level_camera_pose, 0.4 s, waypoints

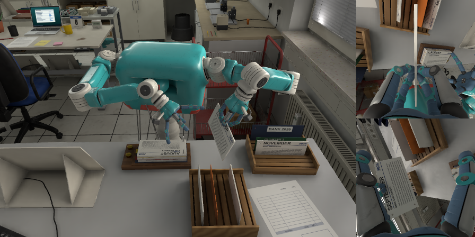R 20 625 831, 70 65 -31, -3 46 89, 126, tips 0 -95 108, 94 0 109, 0 95 109, -94 0 109. L 162 585 803, -36 93 10, -54 -12 -83, 4, tips 0 9 122, 9 0 122, 0 -8 122, -9 0 123. Base. Camera 1583, -1 57 82, 100 2 0
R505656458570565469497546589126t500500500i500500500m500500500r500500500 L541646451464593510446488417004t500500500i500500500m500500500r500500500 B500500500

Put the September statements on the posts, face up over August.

R511656455582552475487560579126t500499499i501500499r499500499 L521646452453587513424467444000t500491495i488500493m499513493r514500491
